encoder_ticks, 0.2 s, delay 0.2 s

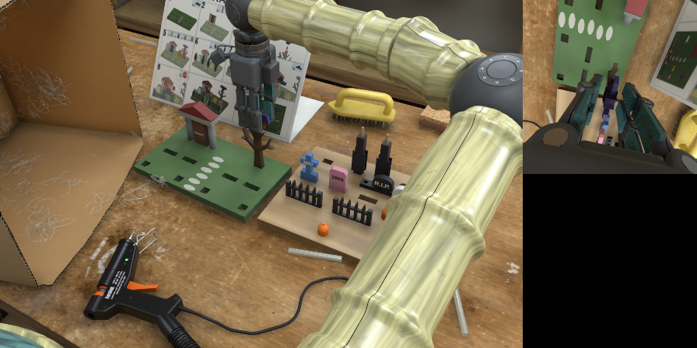R joints 112 34 70 87 -71 -85 -14, 833 -147 155, 0 0 -100, 89 -46 0, 32. Torso joints 588. Base. Camera -54 -280 782, 74 11 -66, 11 -99 -4
3321,2436,2849,3037,1235,1086,1893,32,588,0,0,2048

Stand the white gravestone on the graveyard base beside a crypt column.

3329,2436,2862,3031,1240,1066,1891,32,588,0,0,2048
